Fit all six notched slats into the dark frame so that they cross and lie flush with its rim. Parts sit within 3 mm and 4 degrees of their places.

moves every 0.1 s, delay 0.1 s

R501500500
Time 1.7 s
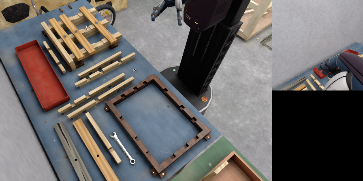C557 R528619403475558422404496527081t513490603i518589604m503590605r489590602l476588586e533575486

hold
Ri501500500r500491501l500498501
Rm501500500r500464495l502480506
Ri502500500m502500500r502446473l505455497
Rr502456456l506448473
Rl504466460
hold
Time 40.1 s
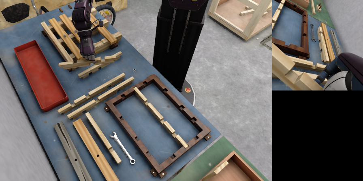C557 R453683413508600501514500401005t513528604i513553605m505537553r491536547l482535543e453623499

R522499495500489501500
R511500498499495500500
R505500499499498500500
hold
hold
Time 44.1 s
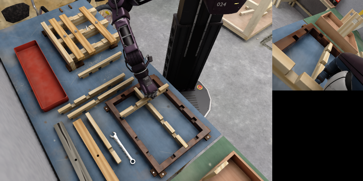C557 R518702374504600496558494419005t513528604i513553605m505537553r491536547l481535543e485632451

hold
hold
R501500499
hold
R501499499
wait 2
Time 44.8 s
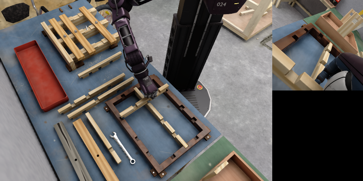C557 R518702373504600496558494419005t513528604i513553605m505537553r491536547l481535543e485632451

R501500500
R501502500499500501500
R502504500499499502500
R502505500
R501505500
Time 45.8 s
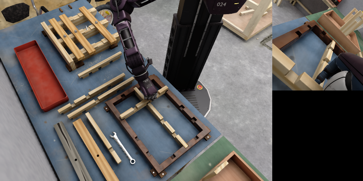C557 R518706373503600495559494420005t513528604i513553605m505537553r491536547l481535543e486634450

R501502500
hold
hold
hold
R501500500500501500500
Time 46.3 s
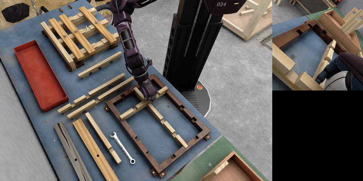C557 R518707373503600495559494420005t513528604i513553605m505537553r491536547l481535543e487635450

R501501500500501499500
R501502500
R501503500
R502504500
R502505500
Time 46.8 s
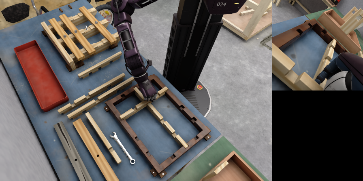C557 R518708373504600495558494419005t513528604i513553605m505537553r491536547l481535543e487636450

R501505500
R501505500
R501506500
R501499500
hold
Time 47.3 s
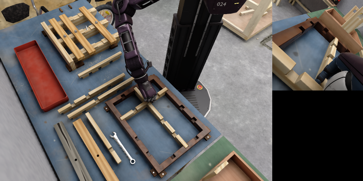C557 R518711374504600495558494419005t512528604i513553605m505537553r491536547l481535543e488638450

hold
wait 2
Rt502515495i503484494
hold
hold
R501500500
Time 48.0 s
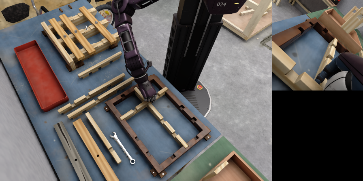C557 R518710373504600495558494419005t513528604i513553605m505537553r491536547l481535543e488637450

hold
R501501500
hold
R501500501
R501500500
hold
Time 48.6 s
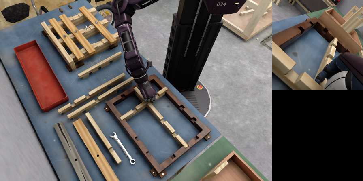C557 R518710373504600495558494419005t513528604i513553605m505537553r491536547l481535543e488637450

R502500499
hold
R502500500
R501501500
R501504500
R501505500
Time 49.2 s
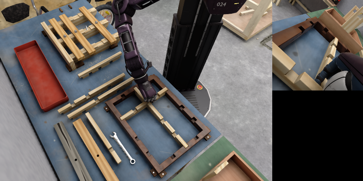C557 R518711373504600495558494419005t513528605i513553605m505537553r491536547l481535543e488638450

R501503500
R501501500
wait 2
Rt501510497i501490497
R501499500t500502499i500498499
R501498500t500498500i500502500
R501497500t500497500i500503500
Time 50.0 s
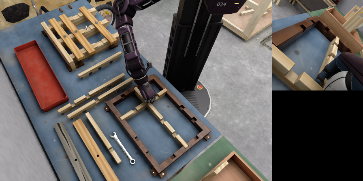C557 R518712373504600495558494419006t513527605i513553605m505537553r491536547l481535543e489639450

R501495500t500492500i500506500m500500501r500500501l500500501
R501491500t500491500i500508500m500499505r500499503l500498502
R501483500t500493500i500505500m500498506l501497503
R500477500501502500500t500497500m500499506r500499505l500499503
R496476500501507499500m500500505l501500502
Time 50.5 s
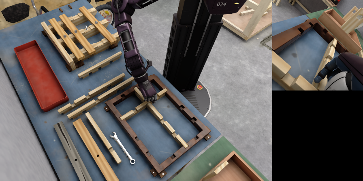C557 R518708373503600495558494419018t513518605i513562605m505536557r491535549l481533545e487636451

R492479501501512498500r500500503l500500501
R487485503501519497500m500501502l501500501
R482492504502525497500r500500502l500500501
R478497505502529496500m500500501l500500501
R476499505501531496500l500500501
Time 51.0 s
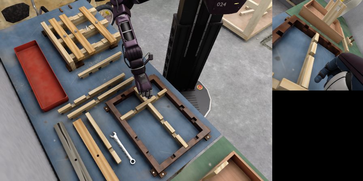C557 R512699375506600496534494406019t513517605i513562605m505537562r491535553l482533547e487634458

R476500504501532496500r500500501l500500501
R476500504501532496500l501500501
R476500504500532496500r500499501l501500501
R476501505500532496500
R476501505499532496500l500500501
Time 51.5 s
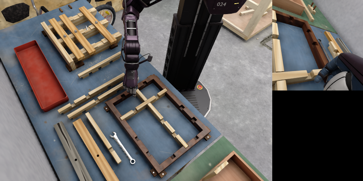C557 R500698377511599493483495402019t513517605i513562605m505536562r491534555l482533549e500647469

R477500504498532496500
R477500504498532496500
R477500505498532496500
R477501505497532497500
R478501504497532498500
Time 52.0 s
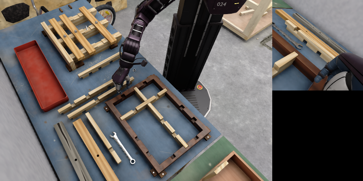C557 R485698380513598482426497432019t513517605i513562605m505536562r491534556l482533550e515660469

R478501504497532498500
R478500503496531498500
R478500503496532499500
R478500503496532499500
R478501504496532500500
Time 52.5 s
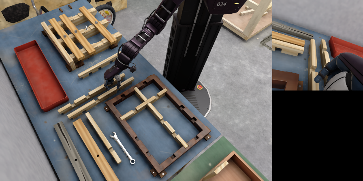C557 R472698382503595470401498484019t513517605i513562605m505536562r491534556l482533550e528669458

R478501503496532500500e510506467
R478500503495532501500
R478500503496531501500
R479500502496531502500
R479499501496531503500e505496453
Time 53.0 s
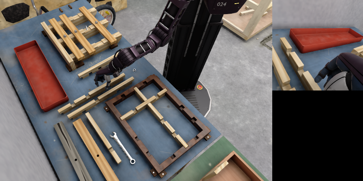C557 R459699385484593466409499542019t513517605i513562605m505536562r491534556l482533550e533672440

R481499501497529503500e508493449
R485499501497524502500e506490452
R490499500498517501500e502490465
R494500499499510501500e499492478
R497499499500505501500e499495488
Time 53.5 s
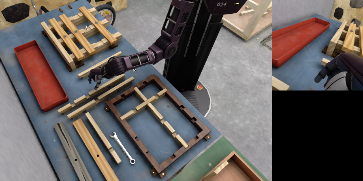C557 R449699387466590472438501578019t513517605i513562605m505536562r491534556l482533550e536669419

hold
hold
hold
Ri500501500
Rt500494501i501508502m499501510
Rt500484501i503518501m498512529
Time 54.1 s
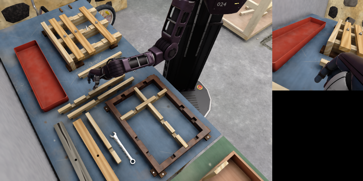C557 R448699387464590474441500581020t513517605i513562605m505536563r491534556l482533550e536668416

Rt500476499i505521499m499532539
Rt500478498i505519498m500549532
Ri504511498m501538515
Rm502523502
Rm501510499
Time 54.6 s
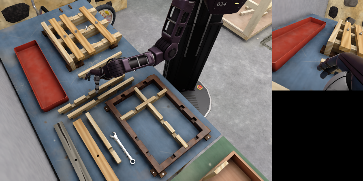C557 R448699387464590474441500581081t513491604i519589604m505582606r491534556l482533550e536668416

hold
hold
hold
Rt500516501i500488501m500488500
R501500500e501499496
Rt500514501i500488500m500488500e502499495
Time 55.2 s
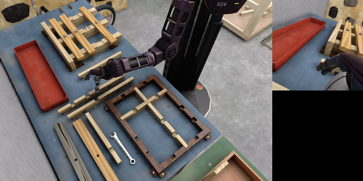C557 R448699387464590474441500581072t513497605i520582606m505583605r491534556l482533550e536668416

R501500500t500511500i500490500m500488500
Rt500513500i500489500m500488500
Ri500489500m500488500
Rt500504500i500496500m500495500
Rt500503500i500495500m500495500
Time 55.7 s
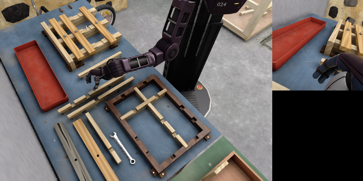C557 R448699387464590474441500581036t513516605i520565606m505565605r491534556l482533550e536667415

Rt500507499i500495499m500496499r500500499
Rt500501500i500497500m500498500r501500500
Rt501509498i500494499m500495499r500500499l501500499
Rt500497500i500501500m500500501r500500501l501500500
Rm500501500
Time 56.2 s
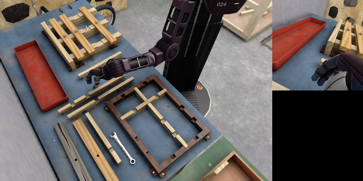C557 R448699387464590474441500581025t513522604i520559605m505559605r492534555l482533550e536667415

R501500500e501499496
R501501500m500501500e502498495
R501502500e501499497
R501502500r500500499
R501502501
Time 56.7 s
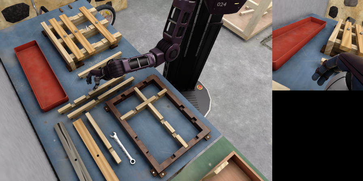C557 R448700386464590474441500581032t513517604i520561605m505561605r492533556l483533550e537667413

R501502501
R501502500
R501502500
R501501500
R501501501
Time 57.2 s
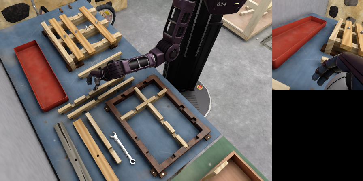C557 R448701386464590474441500581032t513517604i520561605m505561605r492533555l483533550e537667413

R501501500
R500501500
hold
hold
hold
R501504500
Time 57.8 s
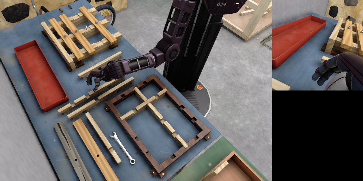C557 R448702386464590474441500581032t513517604i520561605m505561605r492533555l483533550e537667414

R501510500
R501516500
R501519500
R501518500
R501515500
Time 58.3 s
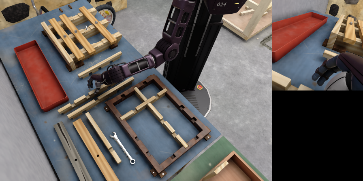C557 R448709386464590474441500581032t513517604i520561605m505561605r492533555l483533550e536667414

R502510501
R501505501
R501502500
hold
hold
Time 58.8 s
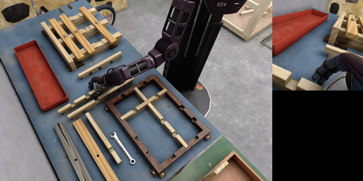C557 R448713386464590474441500581032t513517604i520561605m505561605r492533555l483533550e536667415

hold
Rt500505500i500496500m500495500
hold
Ri500496500m500495500
Rt500504500i500496500m500495500
Rt500503500i500496500m500495500
Rt500503500i500496500m500495500
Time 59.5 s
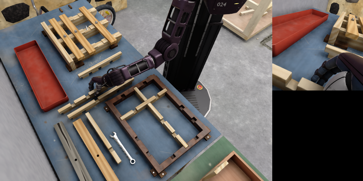C557 R448713386464590474441500581022t513522604i519557605m505556605r492533555l483533550e536667415

Rt500504500i500496500m500495500
Rt500499500i500496500m500499500
Ri500496500
R501498500t500502500i501500500m500497499
R501496500t500509498i500499499m500495498
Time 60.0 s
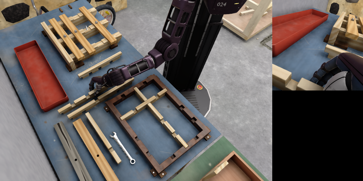C557 R448713386464590474441500581017t513523605i520551605m505552606r492533555l483533550e536667415

R501492500t501514496i499497498m500493497r500500498l500500498
R501486501t501516495i499494498m499493497
R501478501t501514496r500500497
R501471500m499492497l501500498
R501465500r500500498e504496488
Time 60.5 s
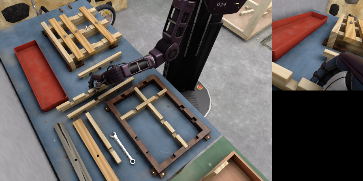C557 R448709387464590474441500581013t513525604i520552605m505551606r492533554l482533548e537667414

R502463499500499500500r500500498l500500498e508492480
R505464497500497500500e512490475
R511469493500493500500r500500498l500500498e517491477
R519478488501487500500e521496488
R528485482501480500500r500500498l500501498
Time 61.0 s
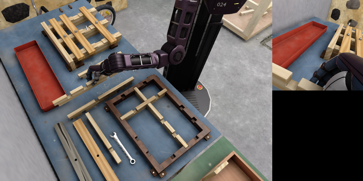C557 R450690385466590471437501578013t513525604i520551605m505551606r492533551l482533546e543664405

R536492476500474501500
R541497473499470501500e520517529
R542499472500469500500r500501499l500501499e506520542
R543500471500468499500e496518546
R544500470500468499500e496512536
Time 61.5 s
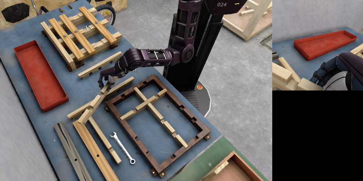C557 R469685372481590460409499541013t513525604i520551605m505551606r492533548l482534544e553670414

R544500469500468500500e494508529
R544500468499468500500r500501499e488506526
R544501469499467499500e487503519
R543500470500467499500e486501511
R541499470500469499500e477499510
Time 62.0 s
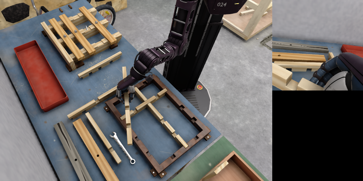C557 R493686355507590456401499484013t513525604i520551605m505551606r492535547l482535543e550674429

R536500474500474499500r499501500e466498511
R528500480500479499500e467496509
R519500487500486499500e476496505
R511500493500492499500e486497502
Re493499502
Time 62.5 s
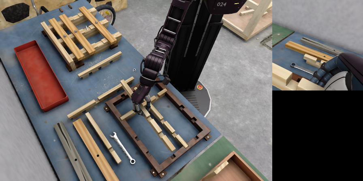C557 R510685343525590464417500444013t513525604i520551605m505551606r491536547l482535543e537672433

R501500500
R501500500499500500500
hold
hold
hold
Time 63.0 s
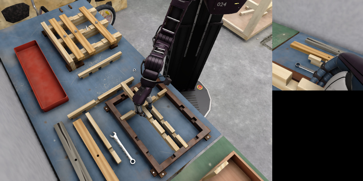C557 R511686343526589464419500442013t513525604i520551605m505551606r491536547l482535543e536672433

R500497500
R500490500e499491499
R501482500e499482500
R501475501e499477500
R501473501e498478498
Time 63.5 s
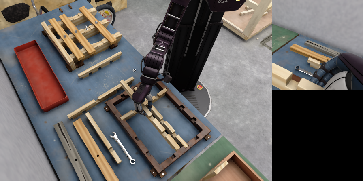C557 R511681343526589464419500442013t513525604i520551605m505551606r491536547l482535543e535669433

R501474500e498479498
R501479500e499479499
R501482500e500479501
R501487501e501481502
hold
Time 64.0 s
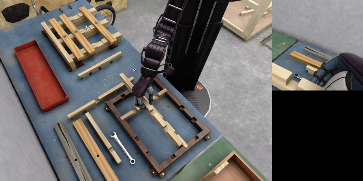C557 R511669342526589464419500442013t513525604i520551605m505551606r491536547l482535543e535657433

hold
R501499500
hold
hold
R501503500
R501508500500500501500
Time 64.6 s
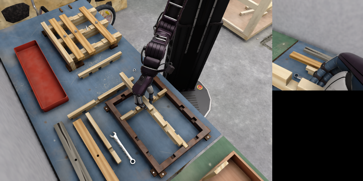C557 R511668343526589464419500442013t513525604i520551605m505551606r491536547l482535543e535655433

R501517501e497499508
R501525500500499501500e492499512
R501532500499499502500e496500511
R501536500e503502508
R501538501499500502500e506502506
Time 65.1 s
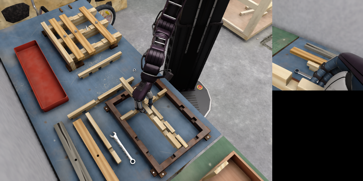C557 R511679342525590464419498441013t513525604i520551605m505551606r491536547l482535543e534655437

R502538501499500502500e501500505
R502534500499499502500e495499503
R500529500500499502500e496499500
R500521501e500500499
R501512500500500501500e502500499
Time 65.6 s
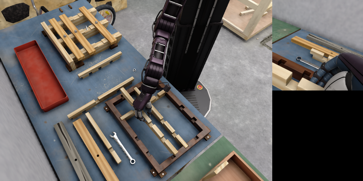C557 R511698342522590463420495440013t513525604i520551605m505551606r491536547l482535543e534655439

R502505500e501500499
hold
hold
hold
R500500500
R500502500499501500500
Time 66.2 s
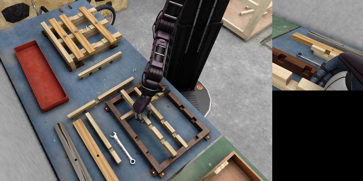C557 R511702342522590463420495440013t513525604i520551605m505551606r491536547l482535543e535655439

R500504500
R501505500
R501505500
R501505500
R501505501
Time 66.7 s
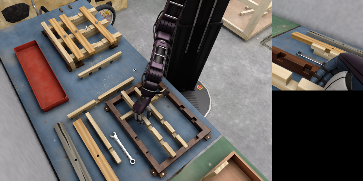C557 R511704342522590462420494441013t513525604i520551605m505551606r491536547l482535543e536655438

R501505501
R501505500
R501505500t500513496m500492496
R501506500
R501505500
